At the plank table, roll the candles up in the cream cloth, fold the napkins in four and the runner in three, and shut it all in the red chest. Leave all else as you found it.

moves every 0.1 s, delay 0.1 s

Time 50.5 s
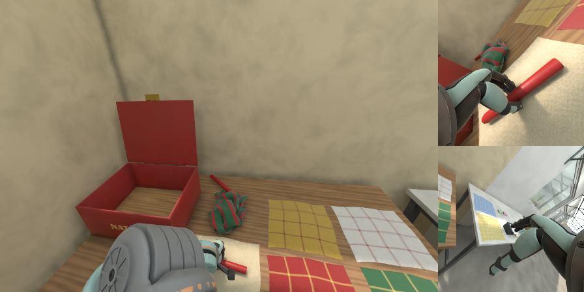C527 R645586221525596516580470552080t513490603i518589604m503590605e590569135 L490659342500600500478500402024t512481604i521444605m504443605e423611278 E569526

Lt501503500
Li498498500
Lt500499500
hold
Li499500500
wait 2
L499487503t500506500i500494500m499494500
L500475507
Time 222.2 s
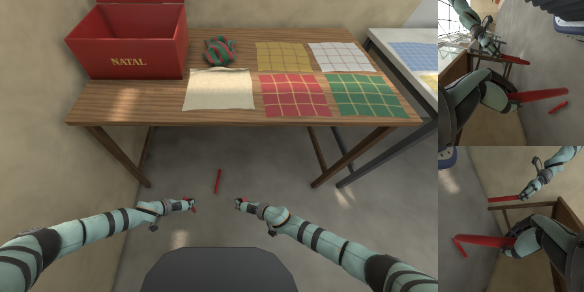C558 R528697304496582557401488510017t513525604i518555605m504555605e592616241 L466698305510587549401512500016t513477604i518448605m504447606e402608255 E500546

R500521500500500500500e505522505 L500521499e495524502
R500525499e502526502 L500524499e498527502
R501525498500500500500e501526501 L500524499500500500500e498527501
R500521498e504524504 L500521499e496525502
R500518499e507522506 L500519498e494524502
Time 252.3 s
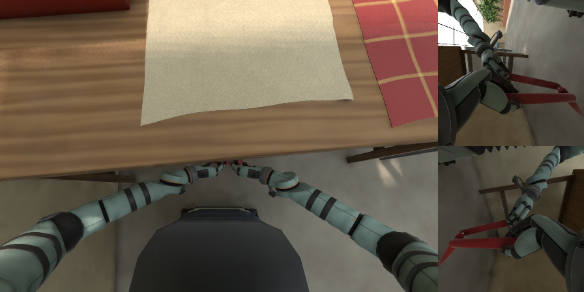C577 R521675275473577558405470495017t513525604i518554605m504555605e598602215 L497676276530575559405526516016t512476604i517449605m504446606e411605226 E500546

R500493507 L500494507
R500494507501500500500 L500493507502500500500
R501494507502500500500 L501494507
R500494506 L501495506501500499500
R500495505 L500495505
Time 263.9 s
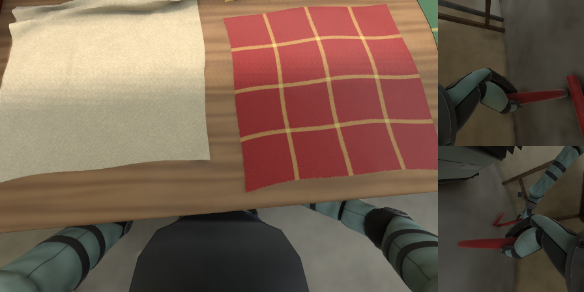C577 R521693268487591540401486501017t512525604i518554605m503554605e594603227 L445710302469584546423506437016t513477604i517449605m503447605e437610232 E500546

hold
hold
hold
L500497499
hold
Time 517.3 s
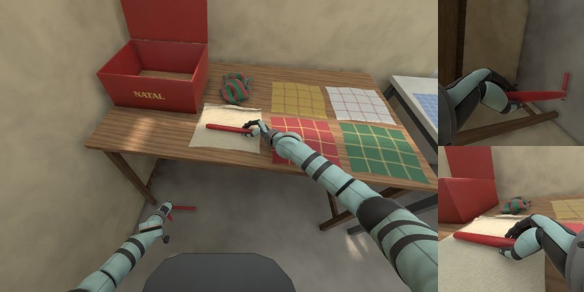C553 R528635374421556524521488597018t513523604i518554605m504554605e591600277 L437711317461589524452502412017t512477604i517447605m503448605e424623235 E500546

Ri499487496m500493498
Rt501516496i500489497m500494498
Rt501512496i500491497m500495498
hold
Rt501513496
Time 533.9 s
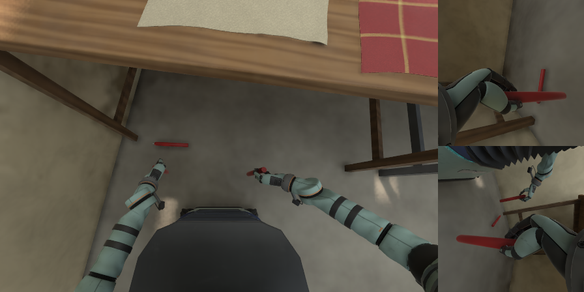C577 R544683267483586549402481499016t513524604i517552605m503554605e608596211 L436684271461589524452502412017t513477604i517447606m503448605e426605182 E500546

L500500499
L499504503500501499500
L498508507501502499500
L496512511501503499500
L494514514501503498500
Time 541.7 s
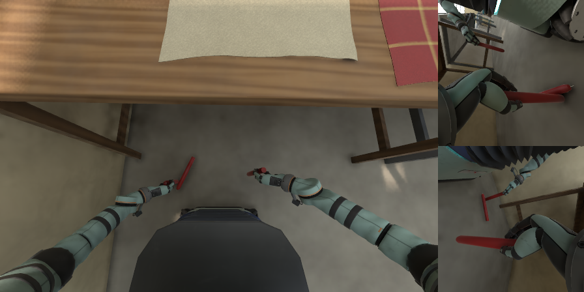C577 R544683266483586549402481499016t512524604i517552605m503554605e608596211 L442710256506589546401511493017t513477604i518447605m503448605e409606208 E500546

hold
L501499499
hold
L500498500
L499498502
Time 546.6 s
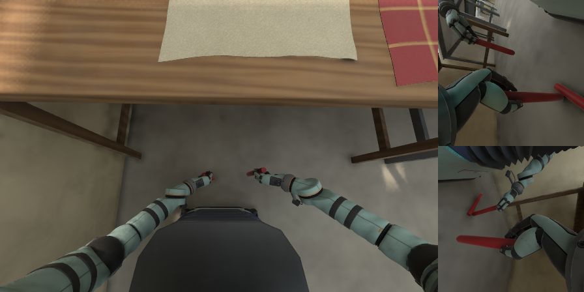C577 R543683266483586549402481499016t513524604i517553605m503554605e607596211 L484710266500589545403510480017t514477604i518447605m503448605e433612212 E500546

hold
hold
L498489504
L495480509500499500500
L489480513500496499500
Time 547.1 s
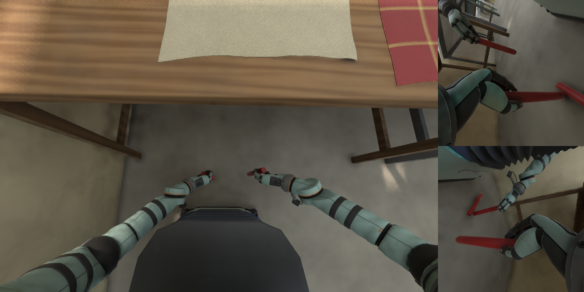C577 R543683266483586549402481499016t512524604i517552605m503554605e607596211 L483706268500589545403510480017t513477604i518447605m503448605e427611212 E500546

L484483519500492499500
L480489523499489499500
L477495525500487498500
L476497526500486498500
L476497526500486498500
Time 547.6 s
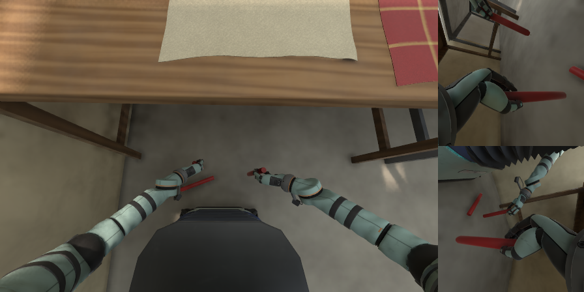C577 R544683266483586549402481499016t512524604i517552605m503554605e608596210 L471701280493590543409512459017t513477604i518447605m503448605e422610214 E500546

L476497526500486498500
L476497525500485498500
L476497525500485499500
L478497524500486499500
L482497519500490499500
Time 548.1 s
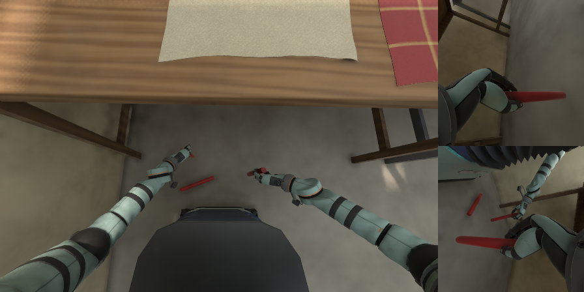C577 R544683266483586549402481499016t512524604i517552605m503554605e608596210 L458701295485591539424515436017t513477604i518447605m503448605e425611218 E500546

L488497513500493499500
L494498506500496500500
hold
L500498500
hold
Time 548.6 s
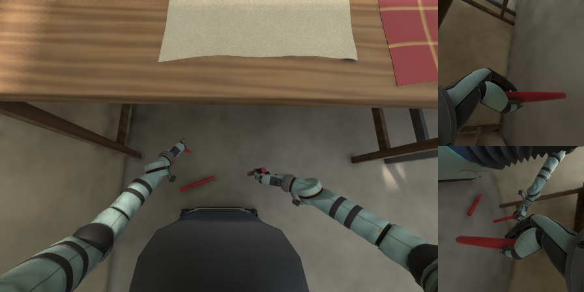C577 R544683266483586549402481499016t512524604i517552605m503554605e608596210 L455700298483591538429515432017t513477604i518447605m503448605e426611219 E500546

B499500500
B491499503
B478498508
Rt502512497m500495499 B464497513
B453496516
B447495518
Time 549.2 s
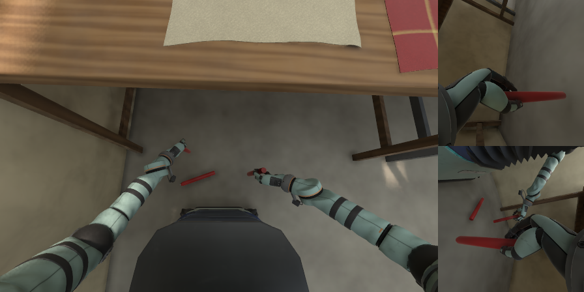C577 R544683265483586549402481499016t512524604i517552605m503554605e608595207 L455700298483591538429515432017t513477604i518447605m503448605e426611215 E500546

B447495518
B453495516
B464496513
Lt500486496 B478498508
hold
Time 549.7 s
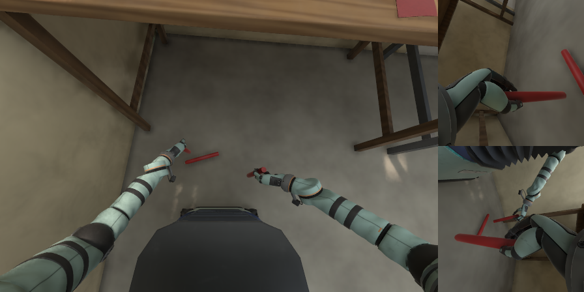C577 R543683267483585549402481499016t513524604i517552605m503554605e607596211 L455700299483591538429515432017t513477604i518447605m503448605e426611220 E500546

hold
hold
hold
hold
hold
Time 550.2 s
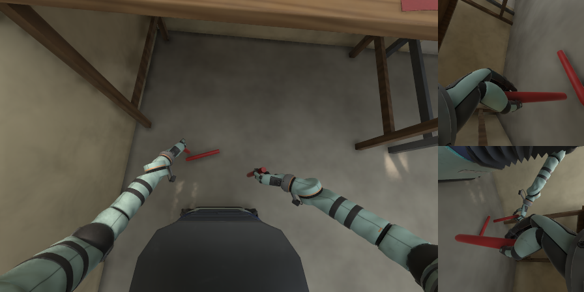C577 R544683266483586549402481499016t513524604i517552605m503554605e608596210 L455700298483591538429515432017t512477604i518447605m503448605e426611219 E500546

hold
L500504499
L500510498
L500515496
L500517494t502486496m501504499
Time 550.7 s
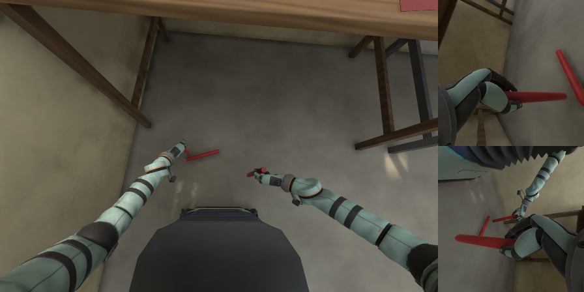C577 R544683266483586549402481499016t513524604i517552605m503554605e608596210 L455704298483591538429515432017t512477604i518447605m503448605e432612222 E500546

L502512493
Rt500512497m500495498 L502507493
L502503493
L503499491500501500500
L501498491500504500500
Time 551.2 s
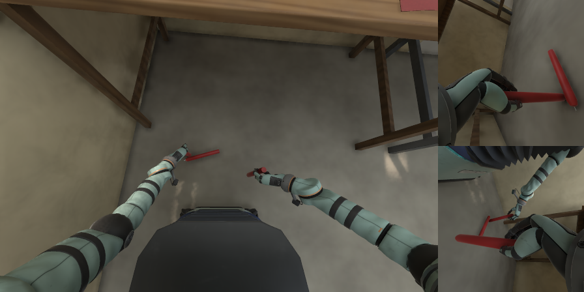C577 R544683266483586549402481499016t513524604i517552605m503554605e608596210 L456710294483591538428515432017t512477604i518447605m504448605e437612223 E500546

L501498491499506501500
L502498489499508501500
L503498486499510500500
L505498485498510500500
L506498485498510500500
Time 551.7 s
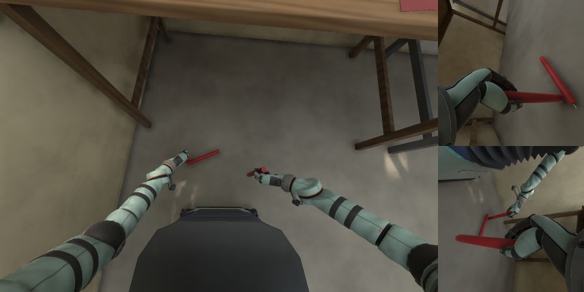C577 R544683266483586549402481499016t513524604i517552605m503554605e608596210 L457710288488591539419513443017t512477604i518447605m504448605e430612220 E500546

L506498486499511500500
L506498486499511500500
L508498487498511500500t503485496m500504498
L509498487498510500500
L509498486500510500500
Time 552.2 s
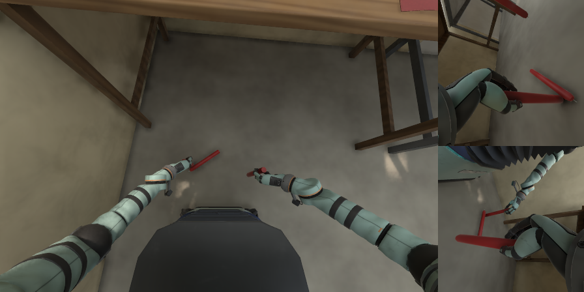C577 R544683266483586549402481499016t513524604i517552605m503554605e608596210 L461710280494592538409511460017t513477604i518447605m504448605e424610219 E500546

L509498485501511499500
L510498485500511499500
L511499486500511500500
L511499487501511500500
L512498487501510499500
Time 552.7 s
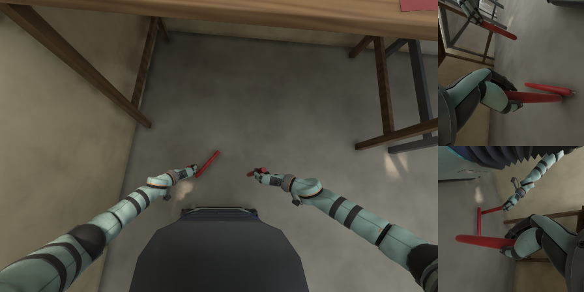C577 R544683266483586549402481499016t513524604i517552605m503554605e608596210 L467710272502592539403511479017t513477604i518447605m503448605e422610219 E500546

L512498488500510499500
L513498489500510500500
L514498489501511500500
L514498489501511499500
L514499490500510499500
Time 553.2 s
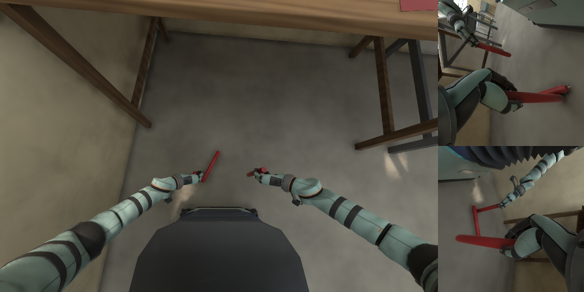C577 R544683266483586549402481499016t513524604i517552605m503554605e608596210 L475710266511591540401512500017t513477604i518447605m503448605e422610221 E500546

L515499491500510500500
L516498492501511500500
L516498493501511500500
L516498494500510500500
L516498495500510499500
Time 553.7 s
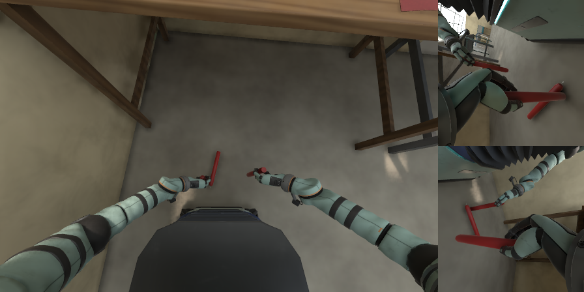C577 R544683266483586549402481499016t513524604i517552605m503554605e608596210 L484710261518591538403512520017t513477604i518447605m503448605e426610226 E500546

L516498496501511499500
Rt500512496m501494497 L516498496501510500500
L513498497500508500500
L508498499500505500500
L504498499500503500500t501485496
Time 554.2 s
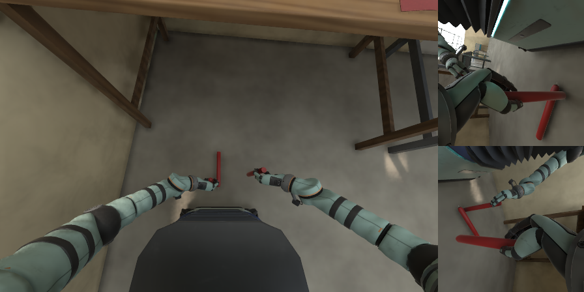C577 R543683266483586549402481499016t512524604i517552605m503553605e607596210 L492710259525590535408512536017t514477604i518447605m503448605e431610230 E500546

hold
hold
hold
hold
R494503499 L494493502500499499500
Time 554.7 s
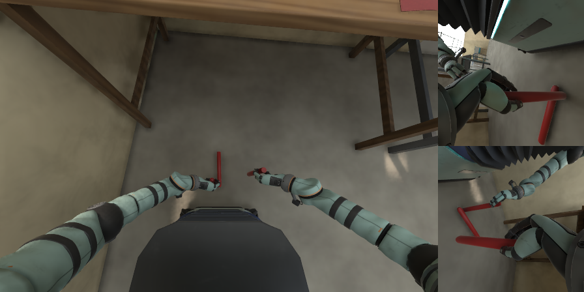C577 R544683266483586549402481499016t512524604i517552605m503553605e607596210 L493710259526590535408512538017t513477604i518447605m503448605e431610231 E500546

R487509498501500501500 L488489503501498499500
R483513498502499502500t501514497 L489491504501495498500
R481516498t501516496i500491497 L491495505501492496500
R479517498501500501500t501517495i500490496m500493497 L492496505502490495500
R479516497501500501500t501518494i500489496 L493496504503490495500
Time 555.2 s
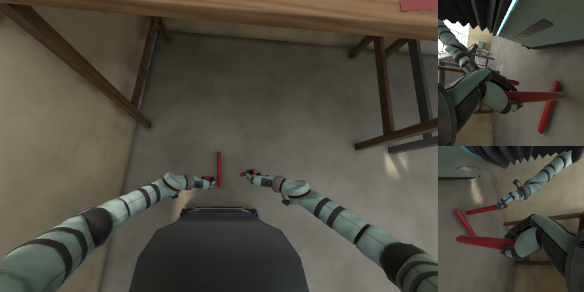C577 R534692266480584550402478498016t512524604i518552605m503554605e596604209 L487707262526588539405516527017t513477604i518447605m503448605e425610226 E500546

R479516497501499501500i499490496 L493496504503490495500
R479517498502499501500 L493497505503490495500
R479517498502500501500 L493497505502490495500
R480516498501500501500 L493497504502491495500
R484512499501500501500 L495497503502493497500
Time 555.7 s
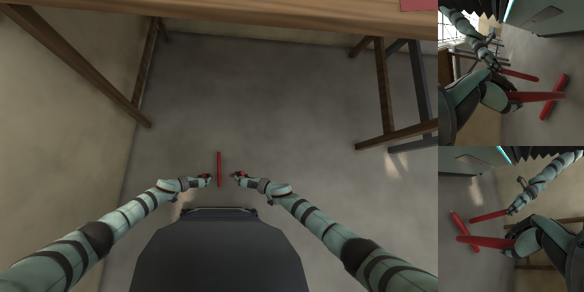C577 R522702265477582553403476496016t512524604i517552605m503554605e579610211 L484706265527584547404525511017t513477604i518447605m503448605e427611219 E500546

R489508499 L496498502501495498500
R494503499500500500500 L498498501
L499498500501499500500
R500498499t502512497i500494499m501494498 L500498500
hold
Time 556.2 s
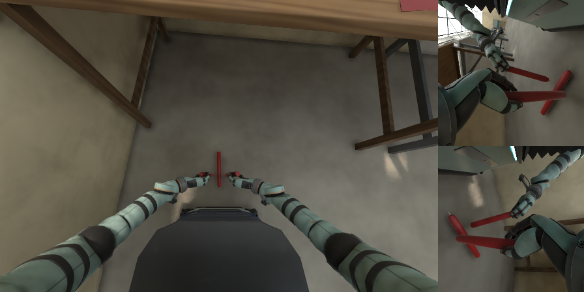C577 R519704265477582553403475496016t512524604i517552605m503554605e574611213 L483706266526583550404526506017t513477604i518447605m503448605e427611218 E500546

Ri500494498
Ri500493497
hold
L501497499
hold
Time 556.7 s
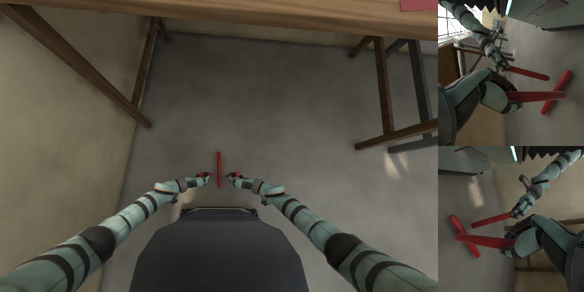C577 R519704265477582553403475496016t512523605i518552605m503553605e574611213 L483705266526583550404526506017t513477604i518447605m503448605e427611217 E500546

hold
hold
B496499501
B485497504
B474495506
B472495506
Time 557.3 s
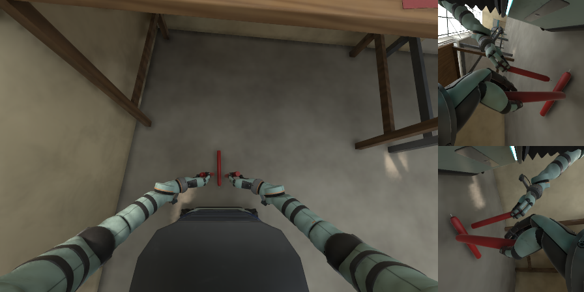C577 R519704263477582553403475496016t512523605i518552605m503553605e574611210 L483705264526583549404526506017t513477604i518447605m503448605e427611214 E500546

B481497504
hold
hold
hold
hold
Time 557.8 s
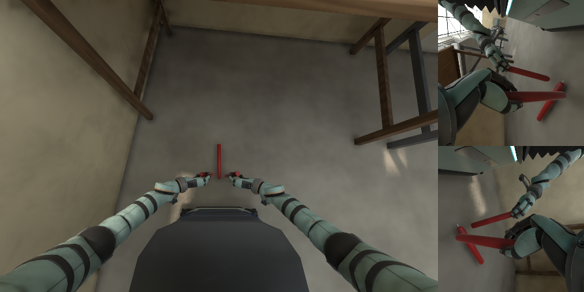C577 R519705264477582553403475496016t512523605i518552605m503553605e574611212 L483706265526583549404526506017t513477604i518447605m503448605e427611217 E500546

hold
Rt502513496i499495499
hold
hold
R499501499501500500500 L501500499
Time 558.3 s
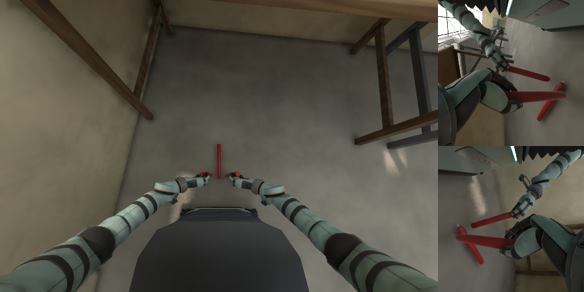C577 R519704264477582553403475496016t513524604i518553605m503554605e574611213 L483705265526583550404526506017t513477604i518447605m503448605e427611217 E500546

R498504499502500500500i500493497 L501503498
R498506499503500501500 L502505499
R497508498503500501500 L502507499
R497508499502500500500 L502507499
R497507499t501514496i499493498m500494497 L501506499
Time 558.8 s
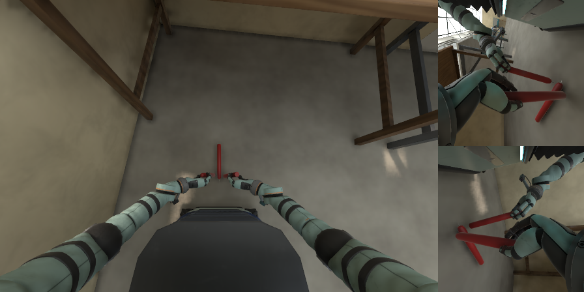C577 R518708264476579556403474495016t513524604i518552605m503553605e565612217 L484709265526583550404526506017t513477604i518447605m503448605e434612221 E500546

R498505499t501516495i499492498m500493497 L501505499
R499503499t500514496i499493498m500494497 L501503499
R499501500t500513496
R499499500 L501498500
hold
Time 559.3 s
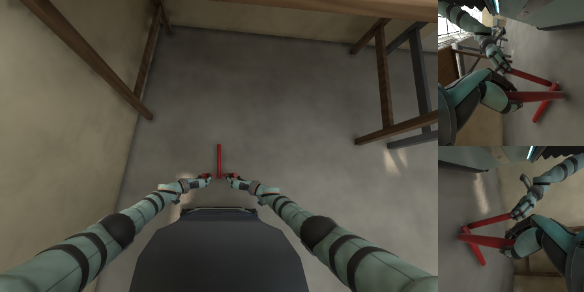C577 R517711264476579557403475495016t513524604i518552605m503553605e560612223 L484711265526583550404526506017t513477604i518447605m503448605e439612225 E500546

hold
hold
hold
R501497500
hold
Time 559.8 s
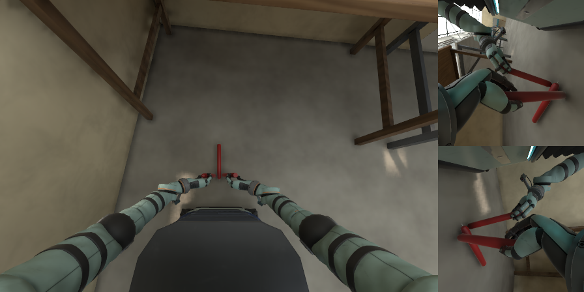C577 R517711264476579557403475495016t513524604i518552605m503553605e560612223 L484712265526583550404526506017t513477604i518447605m503448605e439612225 E500546

hold
hold
L501498500
R499498498 L502498500
L503497500
R499497498 L503497499
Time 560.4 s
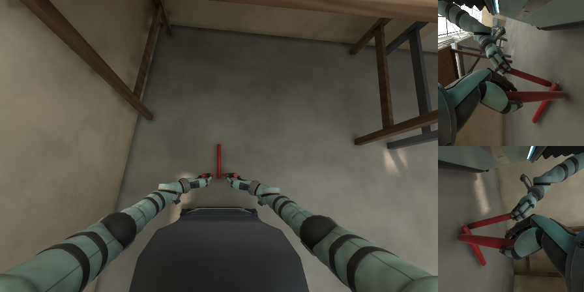C577 R517711264476579557403475495016t513524604i518552605m503553605e560612223 L485712265526583550404526506017t513477604i518447605m503448605e439612225 E500546

L502498499500500499500
hold
hold
L500497500t500485496m500503499
hold
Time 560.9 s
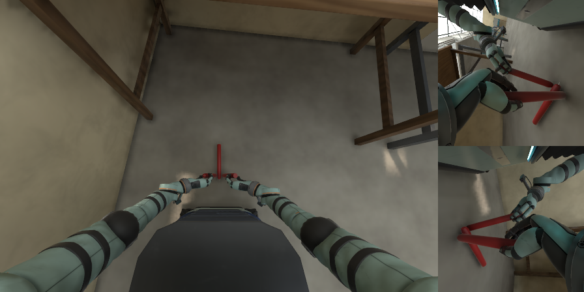C577 R517711263476579557403475495016t513524604i518552605m503553605e560612222 L486712265526583550404527506017t513477604i518447605m503448605e441612226 E500546

hold
R499498500 L501497499
R497497500 L503497499
R496497500 L503498499
R497497499 L503497500
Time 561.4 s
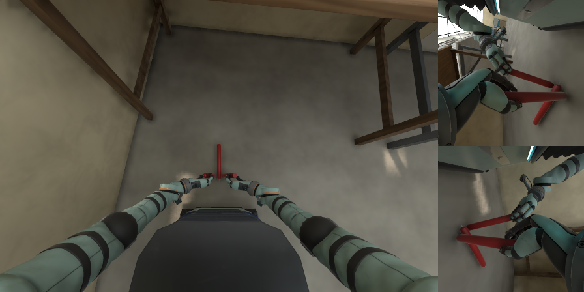C577 R516711263476579557403475495016t513524604i518552605m503553605e560612222 L487711265526583550404527506017t512477604i518447605m503448605e441612226 E500546

R497497499 L504497500
R496498500 L504497499
R496498500 L503497500t503485496i500510497
R496497499 L503498500
R496497499 L504497500
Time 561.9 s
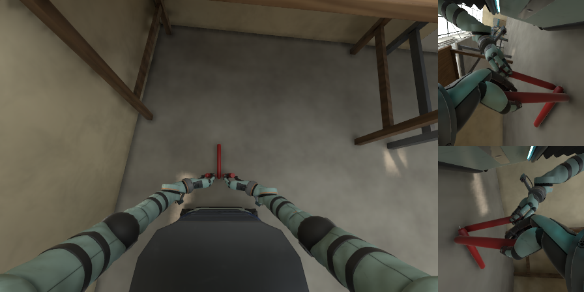C577 R514711264476579557403475495016t512524604i518552605m503554605e559612222 L488711265526583550404527506017t511477604i518447605m503447605e442612226 E500546

R496497500t501514496 L503497500
R496497500t501513496i500494498 L503497499
R497497499i500493498 L503497499
R498497499i500494498 L502497500
Rt503513496 L501497500t505486496m500506498
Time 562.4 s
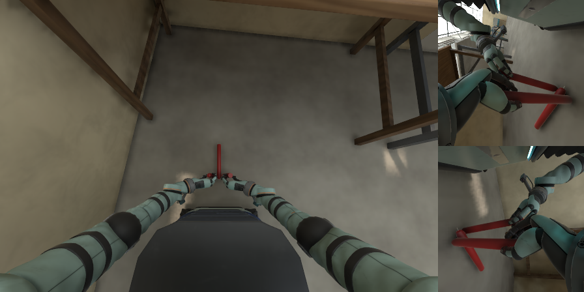C577 R512711263476579557403475495016t511524604i518552605m503554605e558612222 L490711265526583550404527506017t511477604i519447606m503447606e442612226 E500546

R500497500
hold
hold
Rt503515496i499492498m501492497
Rt504517494i499491497m501491496
